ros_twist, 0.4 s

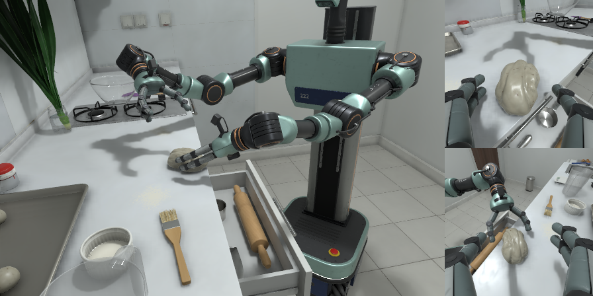R 684 -260 433, 25 82 -51, 97 -23 9, 108, tips 0 -63 145, 12 62 146, -12 62 147. L 684 -172 315, 10 -88 -46, -99 -8 -8, 112, tips 0 65 145, 12 -64 147, -12 -64 147. Camera 1264 346 707, -73 -53 -44, -57 82 -5

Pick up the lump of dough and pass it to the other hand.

right_twist: {linear: {x: 0.000, y: 0.000, z: 0.000}, angular: {x: 0.00, y: 0.00, z: 0.00}}
right_gripper: {position: 0.108}
right_thumb: {thumb_x: 0.000, thumb_y: 0.000, thumb_z: 0.000}
right_index: {index_x: 0.000, index_y: 0.000, index_z: 0.000}
right_middle: {middle_x: 0.000, middle_y: 0.000, middle_z: 0.000}
left_twist: {linear: {x: 0.005, y: -0.037, z: -0.039}, angular: {x: -0.02, y: 0.00, z: 0.00}}
left_gripper: {position: 0.112}
left_thumb: {thumb_x: 0.000, thumb_y: 0.000, thumb_z: 0.000}
left_index: {index_x: 0.000, index_y: 0.000, index_z: 0.000}
left_middle: {middle_x: 0.000, middle_y: 0.000, middle_z: 0.000}
